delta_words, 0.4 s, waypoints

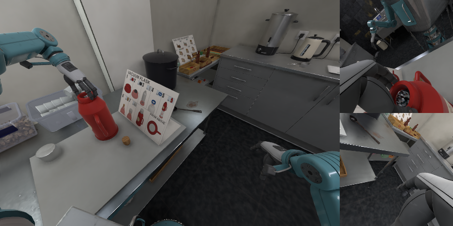R 347 451 202, 0 100 0, 25 0 97, 96, tips 15 -12 123, 21 106 124, 4 106 125. L -377 294 434, 0 100 0, -93 0 37, 58, tips 25 -10 124, 19 -84 125, 2 -82 125. Base. Head 14 43. Camera 574, 0 68 73, 100 0 0

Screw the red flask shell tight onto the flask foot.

R away 1 L down 1 cw 1 close 14t497493499i500505499m501502500 B500500500
